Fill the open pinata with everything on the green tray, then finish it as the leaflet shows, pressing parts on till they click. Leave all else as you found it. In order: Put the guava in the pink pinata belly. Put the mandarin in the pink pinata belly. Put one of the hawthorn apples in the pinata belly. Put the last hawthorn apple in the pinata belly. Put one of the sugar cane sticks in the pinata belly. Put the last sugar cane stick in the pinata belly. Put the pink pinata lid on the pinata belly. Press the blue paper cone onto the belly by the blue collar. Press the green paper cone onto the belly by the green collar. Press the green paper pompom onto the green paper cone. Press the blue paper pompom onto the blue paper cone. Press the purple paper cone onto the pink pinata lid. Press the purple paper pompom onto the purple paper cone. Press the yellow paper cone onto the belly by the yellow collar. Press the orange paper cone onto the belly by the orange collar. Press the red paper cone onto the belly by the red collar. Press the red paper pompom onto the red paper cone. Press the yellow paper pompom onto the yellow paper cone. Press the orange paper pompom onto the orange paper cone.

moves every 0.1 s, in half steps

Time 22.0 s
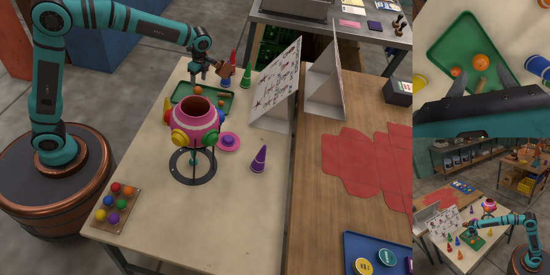C550 R500712515500600500565500576065

hold
hold
R498510501
R498524499
R498546499
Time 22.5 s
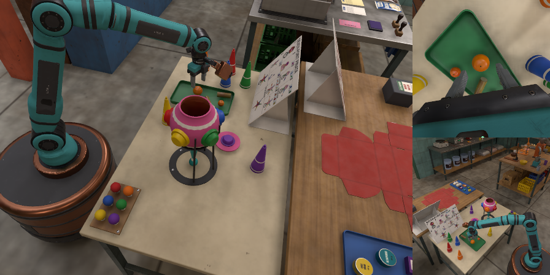C550 R500715515500600500565500576065

R498560499
R498562499
R498558499
R498544501
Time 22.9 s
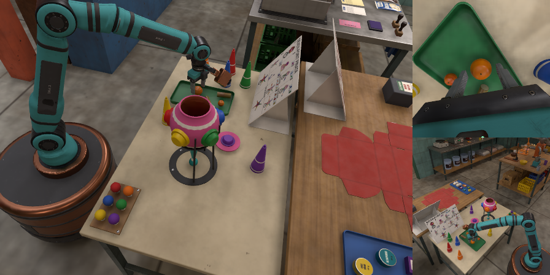C550 R500724515500600500565500576065

R498532501
R498518501
hold
hold
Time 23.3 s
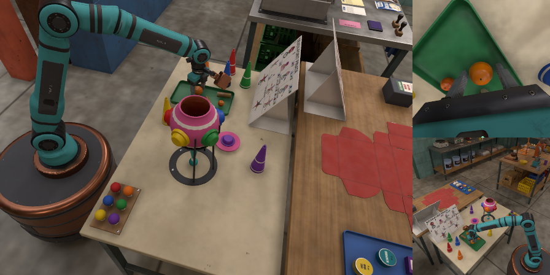C550 R500728515500600500565500576065

R499498498500500500497
hold
R499498498500500500497
hold
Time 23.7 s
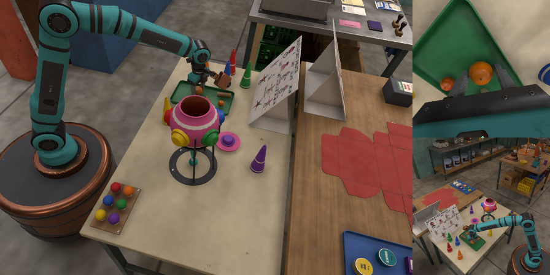C550 R500728515500600500565500576058

R498498501500500500497
hold
R498498501500500500497
hold
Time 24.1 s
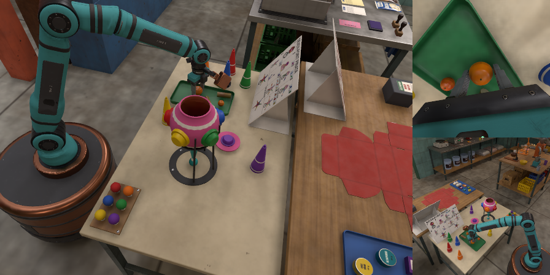C550 R500728515500600500565500576052

R498496501500500500497
hold
R498496501500500500497
hold
